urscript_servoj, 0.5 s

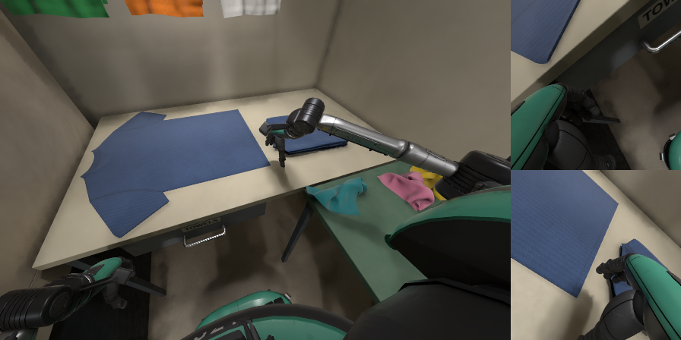R joints 48 65 -48 116 -133 69 -134, 508 -259 949, 0 0 -100, 100 0 0, 96, tips 15 -12 123, 21 106 124, 4 106 125, -13 107 122, -28 104 102. L joints -26 24 3 136 17 -82 16, 294 249 800, -25 -1 -97, -97 -1 25, 58, tips 15 -10 125, 21 -83 125, 4 -83 125, -12 -83 122, -27 -85 109. Torso joints 290. Base. Head -20 43. Camera 111 -28 1345, 63 -25 -73, -34 -94 3
servoj([0.8311, 1.1321, -0.8400, 2.0184, -2.3232, 1.2067, -2.3325]) # right
rq_move(0) # right
set_thumb([0.015, -0.012, 0.123]) # right
set_index([0.021, 0.106, 0.124]) # right
set_middle([0.004, 0.106, 0.125]) # right
set_ring([-0.013, 0.107, 0.122]) # right
set_little([-0.028, 0.104, 0.102]) # right
servoj([-0.4452, 0.4172, 0.0465, 2.3721, 0.2906, -1.4265, 0.2784]) # left
rq_move(102) # left
set_thumb([0.015, -0.010, 0.125]) # left
set_index([0.021, -0.083, 0.125]) # left
set_middle([0.004, -0.083, 0.125]) # left
set_ring([-0.012, -0.083, 0.122]) # left
set_little([-0.027, -0.085, 0.109]) # left
set_torso([0.290])
set_base([0.000, 0.000, 0.0000])
set_head([-0.3505, 0.7497])

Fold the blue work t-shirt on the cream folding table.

servoj([-0.1356, 0.4582, 0.0793, 2.3991, 0.3986, -1.6664, 0.2929]) # left
set_thumb([0.015, -0.011, 0.125]) # left
set_ring([-0.012, -0.084, 0.121]) # left
set_little([-0.027, -0.086, 0.109]) # left
